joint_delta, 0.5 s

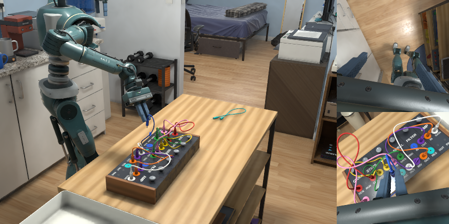R joints 78 132 -107 119 42 -57 91, 137 -675 986, 9 -59 -80, -99 -14 -1, 11. L joints -21 125 52 116 -49 96 -129, 331 252 1266, 0 0 -100, 0 -100 0, 110. Torso joints 480. Base. Camera -488 -1887 1621, 47 78 -41, 86 -51 1

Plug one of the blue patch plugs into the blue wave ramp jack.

R585453324451302531633489 L502502502497503503499500 T498 B500500500
